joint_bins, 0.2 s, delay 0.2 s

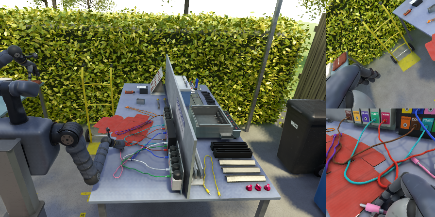R joints 0 12 7 100 -17 -60 92, 545 -396 14, 60 14 -78, 20 -98 -3, 3, tips 15 33 124, 16 60 126, 7 43 74, -10 40 66, -22 39 59. L joints 129 33 -82 85 91 -99 52, 529 143 589, 0 0 -100, -100 0 0, 96, tips 15 12 123, 21 -106 124, 4 -106 125, -13 -107 122, -28 -104 102. Torso joints 761. Base. Camera -889 -631 1081, 89 -7 -45, -6 -100 4

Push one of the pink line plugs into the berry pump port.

128 128 128 128 128 128 128 0 130 145 118 131 112 118 128 128 127 128 128 126 128 127 126 128 128 128 128 128 128 128 255 128 128 128 128 128 128 128 128 128 128 128 128 128 128 128 128 128 128 128
